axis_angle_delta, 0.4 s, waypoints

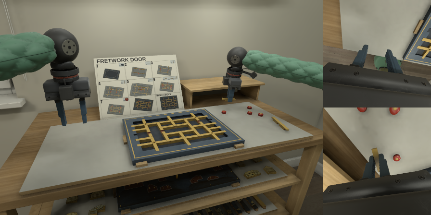R 858 -334 74, 14 -5 -99, -93 35 -15, 11. L 645 351 157, 0 0 -100, -1 -100 0, 45. Base. Camera 65 253 416, 88 -26 -39, -29 -96 -1

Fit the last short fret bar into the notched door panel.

right position: -7.8 13.2 0.1; rotation: 0.08 0.39 0.92 14.5; gripper: 0.0
left position: 0.0 0.0 -0.1; rotation: -1.00 0.09 0.00 0.1
base: 0.0 0.0 0.0
